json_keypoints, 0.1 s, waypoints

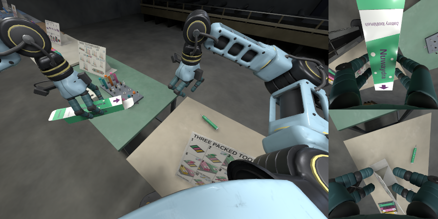R 419 -222 1261, -1 0 -100, 27 -96 0, 34, tips 19 -25 109, 19 25 110, -19 25 109, -19 -25 109. L 453 116 1268, -6 -17 -98, 100 -3 -6, 46, tips 19 30 130, 19 -32 131, -19 -31 131, -19 31 131. Base. Head -20 50. Camera 128 -26 1566, 60 -22 -77, -34 -94 0
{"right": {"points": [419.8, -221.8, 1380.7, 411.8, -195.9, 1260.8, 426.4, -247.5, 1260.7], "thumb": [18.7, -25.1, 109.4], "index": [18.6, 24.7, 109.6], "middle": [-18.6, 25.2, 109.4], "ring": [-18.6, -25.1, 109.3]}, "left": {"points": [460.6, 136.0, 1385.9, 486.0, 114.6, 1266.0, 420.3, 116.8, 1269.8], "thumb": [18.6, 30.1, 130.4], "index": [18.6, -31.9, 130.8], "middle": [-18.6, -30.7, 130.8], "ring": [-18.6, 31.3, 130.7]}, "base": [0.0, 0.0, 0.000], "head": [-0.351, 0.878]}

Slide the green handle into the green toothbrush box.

{"right": {"points": [419.1, -223.2, 1380.8, 411.3, -196.5, 1261.0, 425.8, -247.9, 1260.5], "thumb": [18.7, -24.2, 109.6], "index": [18.6, 25.2, 109.4], "middle": [-18.6, 25.8, 109.4], "ring": [-18.6, -25.9, 109.4]}, "left": {"points": [460.0, 135.3, 1386.2, 478.2, 114.3, 1266.6, 427.0, 116.1, 1269.6], "thumb": [18.6, 20.5, 128.7], "index": [18.6, -17.5, 128.2], "middle": [-18.6, -16.3, 128.1], "ring": [-18.6, 17.6, 128.1]}, "head": [-0.349, 0.877]}
